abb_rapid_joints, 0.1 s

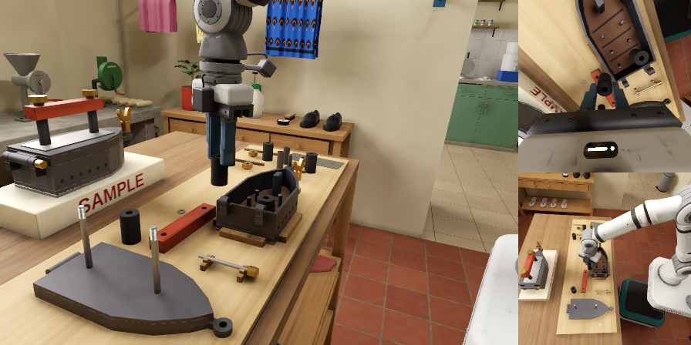R joints -13 27 102 1 51 -66, 575 119 960, 0 1 -100, -98 20 0, 28. Torso joints 472. Camera 175 529 1139, 57 -75 -34, -78 -62 5
MoveAbsJ [-12.8,26.6,101.6,0.7,51.4,-66.1], vmax, fine, tool0;
g_MoveTo 28.1;
Set_torso [472.0];

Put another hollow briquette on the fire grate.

MoveAbsJ [-11.0,24.7,105.0,0.7,50.0,-67.2], vmax, fine, tool0;
g_MoveTo 24.3;
